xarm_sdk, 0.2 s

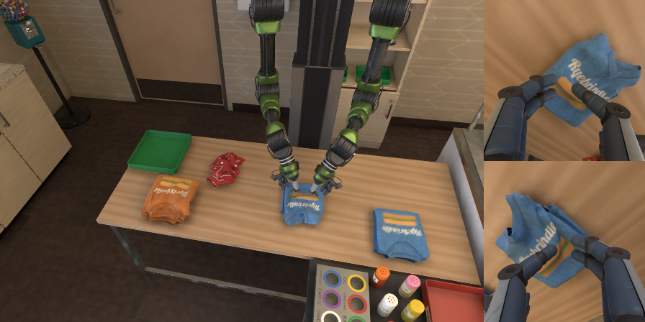R 491 -66 103, 3 2 -100, -67 -74 -4, 18, tips 0 -19 145, 12 17 146, -12 17 146. L 492 66 103, 2 -2 -100, 67 -74 3, 19, tips 0 19 146, 12 -18 146, -12 -18 147. Base. Camera 1347 -18 1190, -66 -19 -73, -21 98 -6
right.set_servo_cartesian([491.0, -66.3, 103.1, -177.9, -0.3, -42.5])
right.set_gripper_position(125)
right.move_thumb(0.0, -18.6, 145.3)
right.move_index(11.5, 17.3, 146.5)
right.move_middle(-11.5, 16.6, 146.3)
left.set_servo_cartesian([491.6, 65.6, 103.4, 178.3, -0.2, 41.8])
left.set_gripper_position(130)
left.move_thumb(0.0, 18.7, 145.6)
left.move_index(11.5, -17.7, 146.4)
left.move_middle(-11.5, -17.7, 146.7)
base.move(0.0, 0.0, 0.0)

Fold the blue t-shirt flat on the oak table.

right.set_servo_cartesian([459.4, -66.8, 98.5, -179.8, -0.1, -42.5])
right.set_gripper_position(127)
right.move_thumb(0.0, -18.5, 145.3)
right.move_index(11.5, 17.7, 146.0)
right.move_middle(-11.5, 16.5, 146.4)
left.set_servo_cartesian([460.1, 65.5, 99.7, 179.7, 0.1, 41.3])
left.set_gripper_position(129)
left.move_thumb(0.0, 18.6, 145.7)
left.move_index(11.5, -17.6, 146.5)
left.move_middle(-11.5, -17.6, 146.8)
base.move(0.1, 0.0, 0.0)
